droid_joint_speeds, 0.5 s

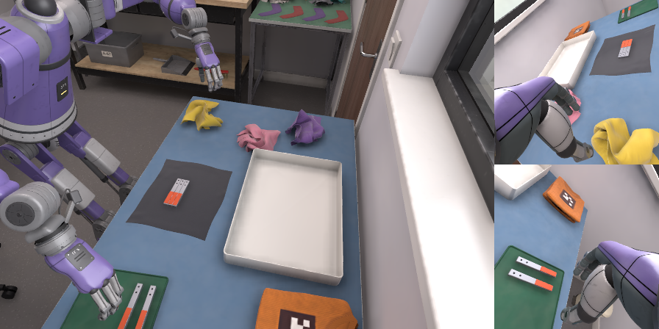R joints -3 92 11 102 58 -49 33, 457 -517 136, -11 -21 -97, 98 -18 -7, 58, tips 15 11 124, 21 84 125, 4 84 125, -13 84 122. L joints 110 86 -94 123 91 -45 -10, 420 268 172, 0 0 -100, -71 70 -1, 60, tips 15 -9 125, 21 -84 125, 4 -84 125, -12 -85 122. Torso joints 434. Base. Camera 790 -712 762, -15 71 -69, 97 24 3

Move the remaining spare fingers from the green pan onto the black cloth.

[0.95, -0.47, -0.75, -0.35, 0.40, 0.13, -0.88, 0.39, 0.000, 0.000, 0.000, 0.000, 0.000, 0.000, 0.000, 0.000, 0.000, 0.000, 0.000, 0.000, 0.23, 0.01, -0.21, 0.01, 0.01, 0.00, 0.00, 0.37, 0.000, 0.000, 0.000, 0.000, 0.000, 0.000, 0.000, 0.000, 0.000, 0.000, 0.000, 0.000, -0.004, 0.000, 0.000, 0.000]
